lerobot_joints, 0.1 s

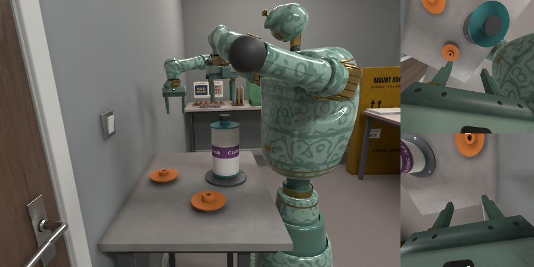R joints 121 52 -116 94 -106 101 -71, 494 -311 289, 0 1 -100, 98 -21 0, 66. L joints 110 13 -77 107 154 -126 -122, 339 3 380, -1 0 -100, -99 -11 1, 66. Torso joints 379. Base. Camera 580 888 504, -16 -95 -27, -98 18 -4
{"right_j1.pos": 120.6, "right_j2.pos": 51.6, "right_j3.pos": -115.5, "right_j4.pos": 94.4, "right_j5.pos": -105.7, "right_j6.pos": 100.9, "right_j7.pos": -70.7, "right_grip.pos": 60, "left_j1.pos": 110.0, "left_j2.pos": 13.2, "left_j3.pos": -77.0, "left_j4.pos": 107.4, "left_j5.pos": 153.8, "left_j6.pos": -125.5, "left_j7.pos": -121.9, "left_grip.pos": 60, "t1.pos": 379.3, "forward.pos": 0.0, "left.pos": 0.0, "turn_left.pos": 0.0}

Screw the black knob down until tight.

{"right_j1.pos": 120.6, "right_j2.pos": 51.6, "right_j3.pos": -115.5, "right_j4.pos": 94.4, "right_j5.pos": -105.7, "right_j6.pos": 100.9, "right_j7.pos": -70.7, "right_grip.pos": 60, "left_j1.pos": 110.7, "left_j2.pos": 14.0, "left_j3.pos": -77.5, "left_j4.pos": 107.5, "left_j5.pos": 154.0, "left_j6.pos": -125.0, "left_j7.pos": -120.4, "left_grip.pos": 60, "t1.pos": 379.3, "forward.pos": 0.0, "left.pos": 0.0, "turn_left.pos": 0.0}
